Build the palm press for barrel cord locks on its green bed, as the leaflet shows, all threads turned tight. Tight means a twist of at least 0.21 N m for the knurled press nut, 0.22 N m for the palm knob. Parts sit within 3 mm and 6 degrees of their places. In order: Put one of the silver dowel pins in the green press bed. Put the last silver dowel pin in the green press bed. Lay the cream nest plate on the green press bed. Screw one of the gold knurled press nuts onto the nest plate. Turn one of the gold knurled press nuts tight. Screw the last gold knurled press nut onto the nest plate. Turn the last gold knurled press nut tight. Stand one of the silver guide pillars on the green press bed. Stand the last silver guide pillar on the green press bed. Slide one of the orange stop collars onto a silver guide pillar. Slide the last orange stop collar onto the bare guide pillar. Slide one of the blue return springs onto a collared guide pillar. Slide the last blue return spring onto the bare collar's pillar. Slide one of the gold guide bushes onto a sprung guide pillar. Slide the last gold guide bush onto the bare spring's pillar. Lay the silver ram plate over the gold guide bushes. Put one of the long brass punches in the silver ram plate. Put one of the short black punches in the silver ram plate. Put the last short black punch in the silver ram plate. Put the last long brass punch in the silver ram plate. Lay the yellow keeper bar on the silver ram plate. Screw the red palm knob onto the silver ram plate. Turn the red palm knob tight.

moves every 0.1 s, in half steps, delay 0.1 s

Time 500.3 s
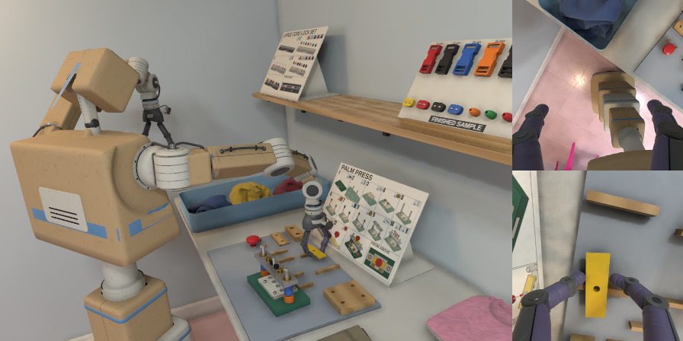C518 R537676557500600500412500452030t500476646i500523646e507578518 L402585614500600500584500445126t500575646i500426647e348515603

Rt500499500i500496500
Rt500505499i500492498
Rt500519493i500473489
Rt500531485i500459476
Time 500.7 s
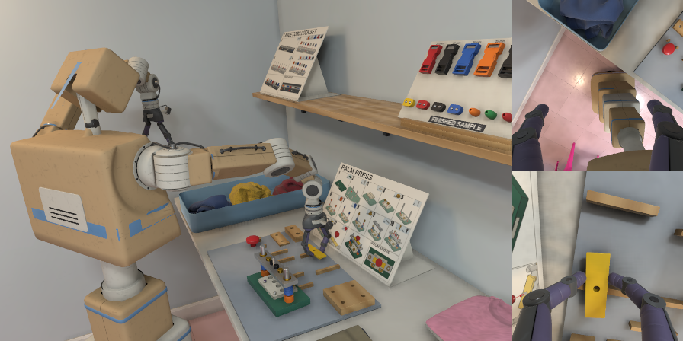C518 R537676557500600500412500452026t500477646i500520646e507578518 L402585614500600500584500445126t500575646i500426647e348515603

Rt500534482i500456471
R496488499t500534481i500455470
R496476497t500533482
R490458487502502500500
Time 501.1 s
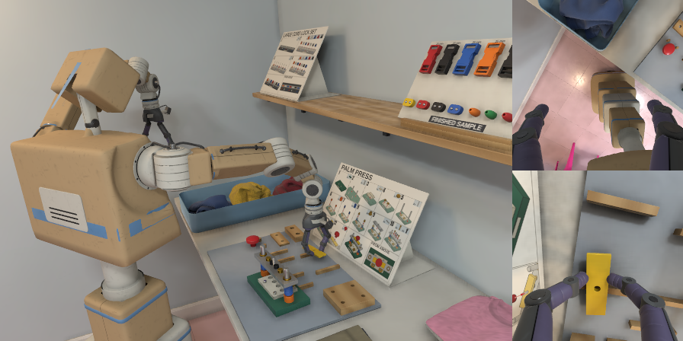C518 R537675557500600500412500452023t500480645i500519646e507578518 L402585614500600500584500445126t500575646i500426647e348515603

R481444474502502502500
R466434452504502501500
R451436434504502501500
R442438421502502504500
